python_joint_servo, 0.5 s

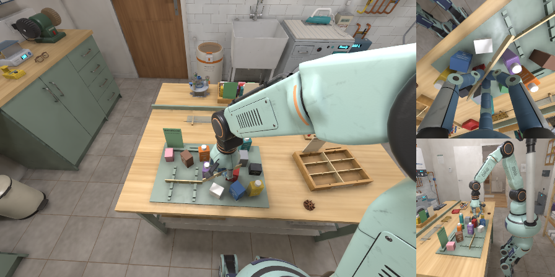R joints -27 9 124 -4 40 4, 327 175 143, 0 1 -100, 89 45 0, 0, tips 0 -10 146, 6 4 145, -5 4 146. Torso joints 288. Base. Camera 47 214 683, 62 3 -78, 5 -100 0
arm.servo_j([-0.479, 0.165, 2.170, -0.076, 0.694, 0.068])
arm.gripper.move(0.000)
arm.move_thumb(0.000, -0.010, 0.146)
arm.move_index(0.006, 0.004, 0.145)
arm.move_middle(-0.005, 0.004, 0.146)
torso.move(0.288)
base.move(0.000, 0.000, 0.000)

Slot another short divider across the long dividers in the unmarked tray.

arm.servo_j([-0.156, 0.084, 2.201, -0.036, 0.735, -0.638])
arm.gripper.move(0.004)
arm.move_thumb(0.000, 0.005, 0.138)
arm.move_index(-0.011, -0.007, 0.133)
arm.move_middle(0.011, -0.007, 0.134)
